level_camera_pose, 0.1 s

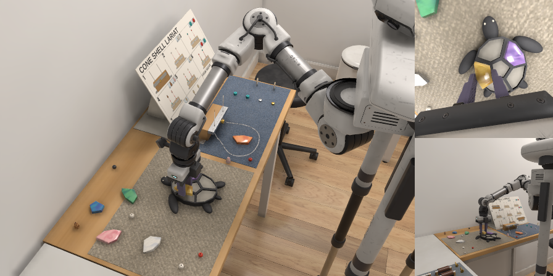R -62 985 797, -1 100 0, 44 0 90, 31. Base. Camera 1040, 0 70 71, 100 0 0
R484746449499600500544500590031 B500500500

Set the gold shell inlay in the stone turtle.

R485747448500600499547501588022
